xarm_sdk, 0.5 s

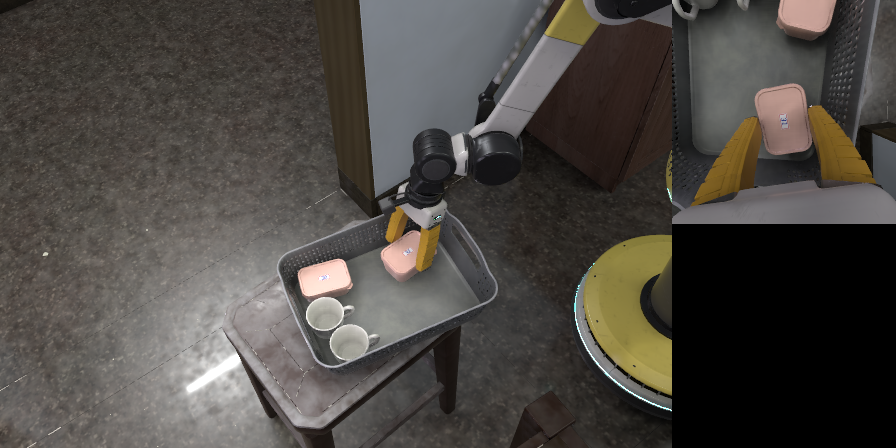R 639 137 591, 17 13 -98, 75 -66 4, 69. Camera 542 849 1640, 19 -58 -79, -98 -19 -10
arm.set_servo_cartesian([638.5, 137.3, 591.0, 177.5, -12.0, 48.8])
arm.set_gripper_position(532)

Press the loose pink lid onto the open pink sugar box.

arm.set_servo_cartesian([639.9, 137.8, 585.3, 179.9, -10.1, 48.3])
arm.set_gripper_position(452)
